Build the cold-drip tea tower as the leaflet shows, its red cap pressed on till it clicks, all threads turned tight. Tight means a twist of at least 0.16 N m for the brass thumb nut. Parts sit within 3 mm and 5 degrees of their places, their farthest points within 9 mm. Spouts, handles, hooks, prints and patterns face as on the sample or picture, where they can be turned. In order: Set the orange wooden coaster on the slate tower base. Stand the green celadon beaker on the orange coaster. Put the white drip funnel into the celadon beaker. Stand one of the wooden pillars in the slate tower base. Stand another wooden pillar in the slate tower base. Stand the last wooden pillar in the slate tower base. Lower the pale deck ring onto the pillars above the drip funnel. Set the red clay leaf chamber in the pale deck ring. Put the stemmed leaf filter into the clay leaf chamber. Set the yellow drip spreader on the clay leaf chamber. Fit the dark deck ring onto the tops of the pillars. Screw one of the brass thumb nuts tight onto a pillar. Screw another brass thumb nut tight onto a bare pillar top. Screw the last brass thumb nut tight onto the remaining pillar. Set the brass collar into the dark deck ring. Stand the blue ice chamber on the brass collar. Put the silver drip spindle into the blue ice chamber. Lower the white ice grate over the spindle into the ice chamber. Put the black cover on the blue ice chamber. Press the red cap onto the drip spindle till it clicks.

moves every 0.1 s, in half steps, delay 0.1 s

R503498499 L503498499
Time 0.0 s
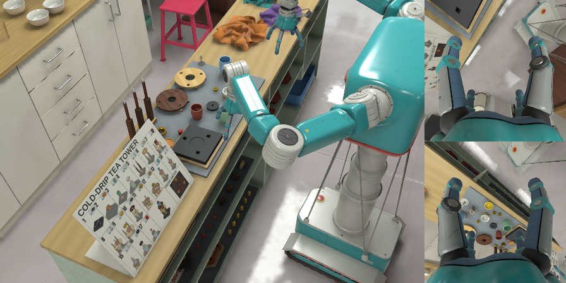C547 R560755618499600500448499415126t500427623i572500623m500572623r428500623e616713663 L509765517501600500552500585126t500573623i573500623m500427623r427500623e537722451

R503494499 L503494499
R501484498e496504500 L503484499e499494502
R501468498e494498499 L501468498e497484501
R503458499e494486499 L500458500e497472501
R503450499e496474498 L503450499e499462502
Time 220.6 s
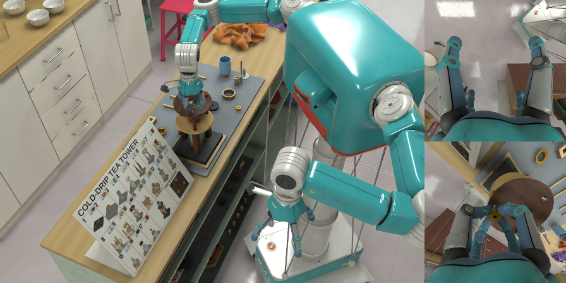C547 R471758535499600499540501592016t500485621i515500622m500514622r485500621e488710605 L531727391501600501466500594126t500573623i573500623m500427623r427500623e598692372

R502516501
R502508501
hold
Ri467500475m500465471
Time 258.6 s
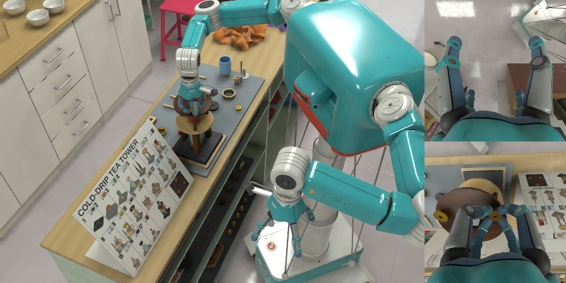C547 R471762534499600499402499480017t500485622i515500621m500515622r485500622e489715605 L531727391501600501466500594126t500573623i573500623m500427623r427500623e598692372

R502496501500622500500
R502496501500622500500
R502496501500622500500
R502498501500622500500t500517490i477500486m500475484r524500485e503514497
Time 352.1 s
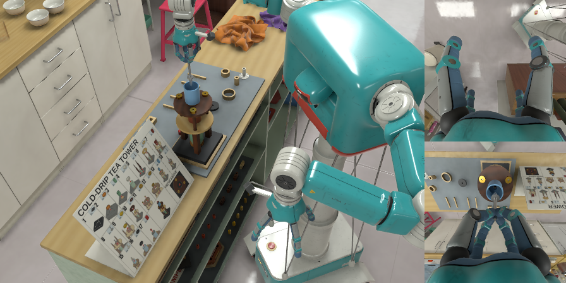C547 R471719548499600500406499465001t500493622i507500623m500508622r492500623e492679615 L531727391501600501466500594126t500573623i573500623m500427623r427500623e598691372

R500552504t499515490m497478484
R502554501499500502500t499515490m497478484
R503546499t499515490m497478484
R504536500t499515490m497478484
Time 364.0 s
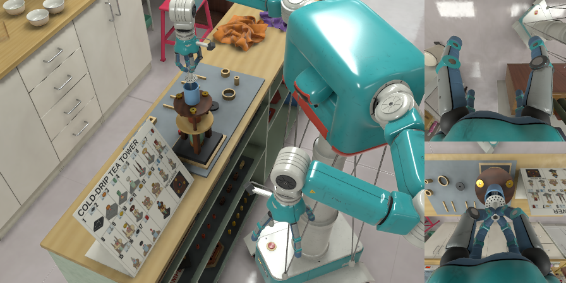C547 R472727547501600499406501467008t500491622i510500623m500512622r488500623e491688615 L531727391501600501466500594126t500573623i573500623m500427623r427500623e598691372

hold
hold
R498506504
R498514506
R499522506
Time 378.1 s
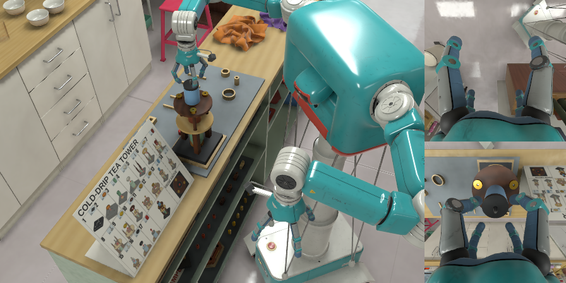C547 R471738548499600500406499467058t500465623i542500623m500536623r464500623e492692617 L531727391501600501466500594126t500573623i573500623m500427623r427500623e598691372

Rt500509501i510500500m500495501r505500501
Rt500510499i510500499m500494500r506500500
Ri510500499m500493500r507500500
Rt500504499i510500498m500493499r507500499
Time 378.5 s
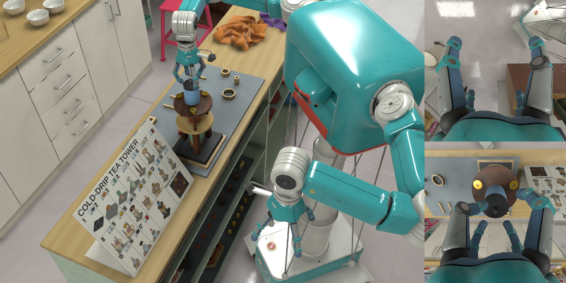C547 R471738548499600500406499467041t500476624i554500623m500530624r470500624e492692617 L531727391501600501466500594126t500573623i573500623m500427623r427500623e598691372

Ri510500498m500493499r507500499
Ri510500498
Ri510500497
Ri510500497m500498500r502500500
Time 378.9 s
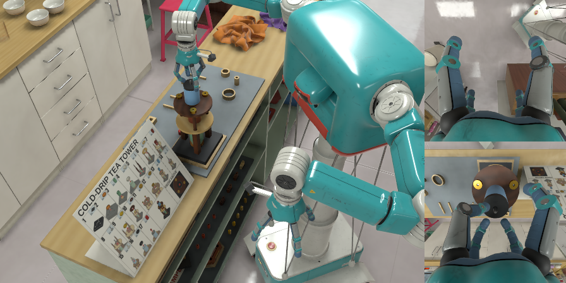C547 R471738548499600500406499467032t500478623i565500621m500523623r477500623e492692617 L531727391501600501466500594126t500573623i573500623m500427623r427500623e598691372

Ri510500497
R501496503i513500495r501500500
R498484514499494497500i512500495
R494472534497484497500i510500496
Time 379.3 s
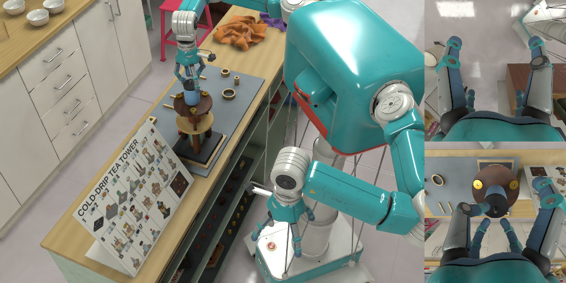C547 R471737548499600499406499466030t500478623i578500617m500522623r478500623e492692617 L531727391501600501466500594126t500573623i573500623m500427623r427500623e598691372

R484476567493470495500i508500497
R477490595490458493500i507500497
R473500608487452494500i506500497
R471504607487450494500i506500497
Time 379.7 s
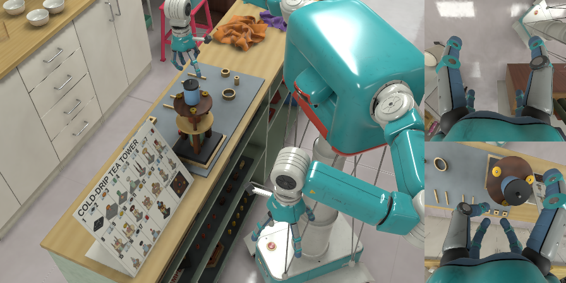C547 R466734567505600493419500441030t500478623i589500612m500522623r478500623e501690631 L531727392501600501466500594126t500573623i573500623m500427623r427500623e598691372

R472520601488450497500i506500496
R474542591488454497500i506500496
R478570571490462498500i506500496
R483590549492470499500
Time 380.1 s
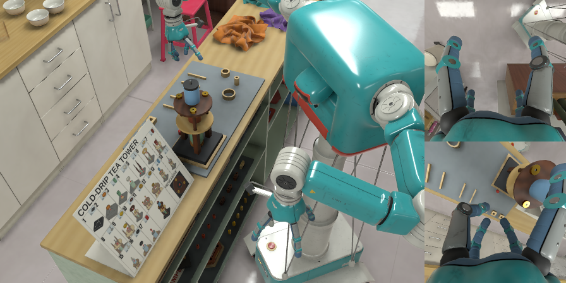C547 R460743585510599487443495418030t500478623i596500608m500522623r478500623e509691640 L531727391501600501466500594126t500573623i573500623m500427623r427500623e598691372

R490602524496480500500e501534503
R495608507497486501500e495538496
R496608498497490501500
R496608498497492501500
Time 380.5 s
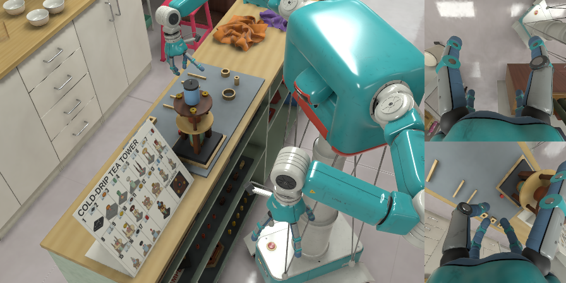C547 R458763588512598486452493412030t500478623i599500606m500522623r478500623e509697640 L531727391501600501466500594126t500573623i573500623m500427623r427500623e598691372

R496610498498494499500
R495608496498494499500
R495606491497492501500
R496600485497492501500
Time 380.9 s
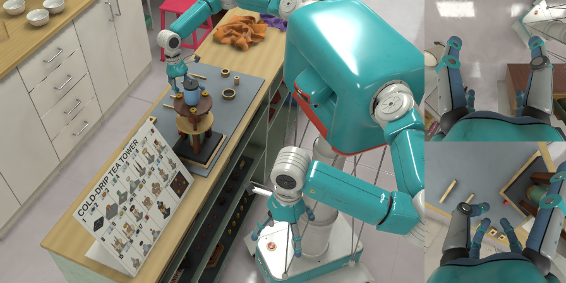C547 R457787588513598484457492410030t500478623i599500606m500522623r478500623e506710636 L531727391501600501466500594126t500573623i573500623m500427623r427500623e598691372

R494584478
R492564468499498502500
R492548462499498502500
R492540457
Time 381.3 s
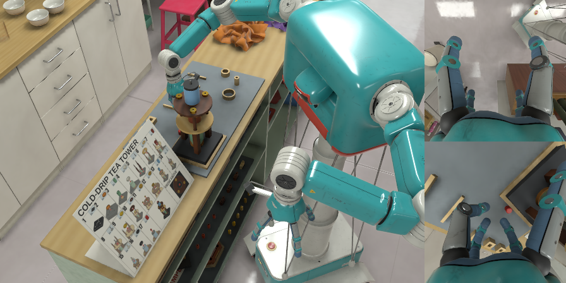C547 R455804582513598483460490409030t500478623i599500606m500522623r478500623e504722628 L531727391501600501466500594126t500573623i573500623m500427623r427500623e598691372

R489532454
R490528452
R491524455
R493520460
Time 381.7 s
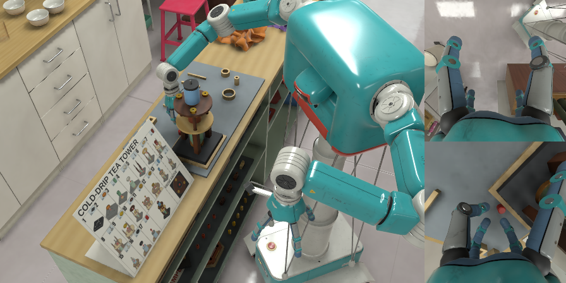C547 R453812572513598483460490409030t500478623i599500606m500522623r478500623e500729619 L531727391501600501466500594126t500573623i573500623m500427623r427500623e598691372

R495510476
hold
hold
hold
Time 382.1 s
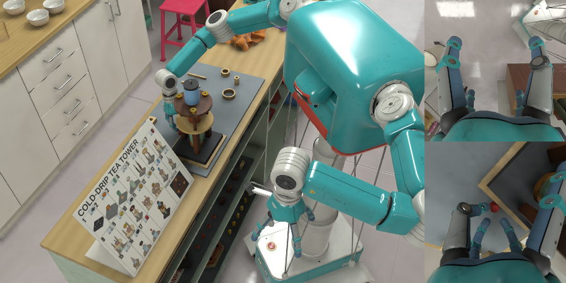C547 R452814568513598483460490409030t500478623i599500606m500522623r478500623e499731614 L531727391501600501466500594126t500573623i573500623m500427623r427500623e598691372

hold
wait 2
R503510497502498501500
R505524493e496508483
R505530493
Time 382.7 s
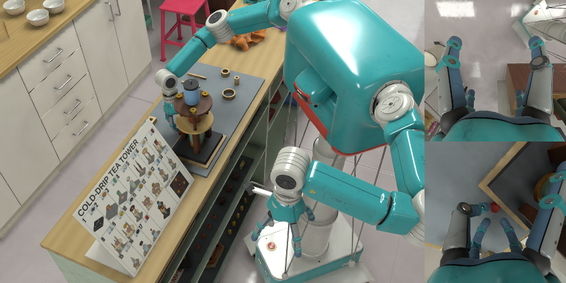C547 R452815568513598484460490409030t500478623i599500606m500522623r478500623e499732613 L531727391501600501466500594126t500573623i573500623m500427623r427500623e598691372

R501524498
R502514501
hold
R502498501
